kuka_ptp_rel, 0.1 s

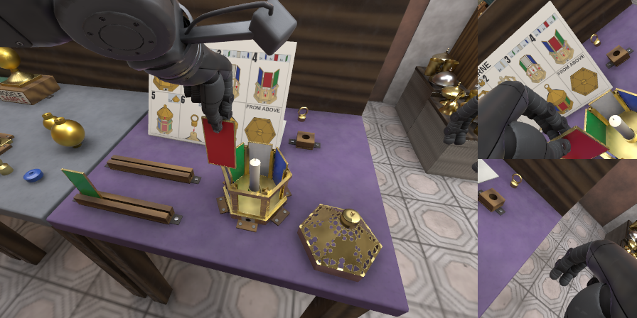R joints 142 71 -104 116 -94 79 -135, 490 -316 205, 0 0 -100, 100 1 0, 48, tips 15 15 125, 23 78 126, 6 79 126, -10 40 66, -21 39 60. L joints 151 35 -108 116 90 -70 74, 481 79 244, 8 0 -100, -99 13 -8, 0, tips 15 -40 124, 24 -52 125, 7 -52 125, -10 -42 56, -22 -42 51. Torso joints 152. Base. Head 6 32. Camera 190 9 450, 71 10 -70, 11 -99 -3

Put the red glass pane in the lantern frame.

R: PTP_REL {A1 0.09, A2 -0.04, A3 0.06, A4 -0.03, A5 0.06, A6 0.08, A7 -0.01}
R: GRIP(48.4)
L: PTP_REL {A1 0.24, A2 -2.22, A3 0.44, A4 0.25, A5 -0.20, A6 0.01, A7 2.64}
L: GRIP(0.4)
